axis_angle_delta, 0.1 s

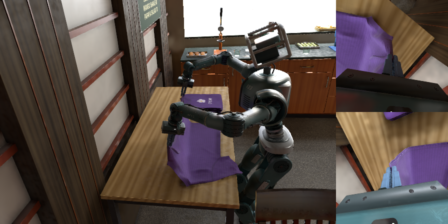R 531 -304 1044, 25 -1 -97, -97 -1 -25, 4. L 529 306 1041, 26 0 -97, 93 26 25, 4. Base. Camera 296 1410 1811, 18 -87 -46, -98 -16 -7

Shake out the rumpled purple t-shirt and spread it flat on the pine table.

right position: 0.0 0.0 0.0; rotation: -0.88 0.46 -0.12 0.1
left position: 0.0 0.0 0.0; gripper: 0.0
base: 0.0 0.0 0.0
